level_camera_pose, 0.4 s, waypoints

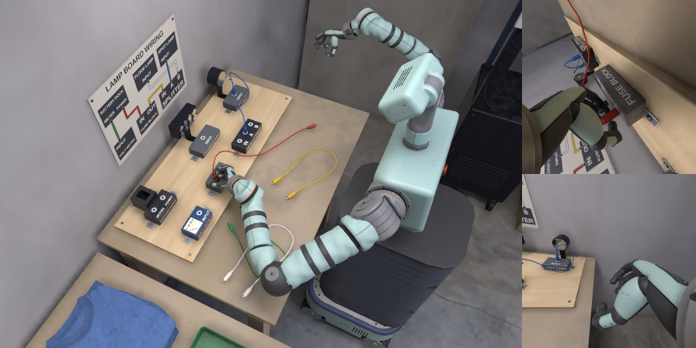R 226 1037 1292, -44 82 -36, -63 0 77, 24, tips 13 14 90, 13 65 92, 5 36 62. L -171 1179 817, -90 40 18, -22 -6 -97, 8, tips 14 -25 90, 15 -54 92, 5 -37 53. Base. Camera 2120, 0 82 58, 100 0 0
R557759573456582464437500577024t500500500i500500500m500500500 L457795454410540518478494403008t500500500i500500500m500500500 B500500500

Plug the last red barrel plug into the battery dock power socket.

Rm500501499 L479777461430564531478523405022t500510501i499490500m500501509
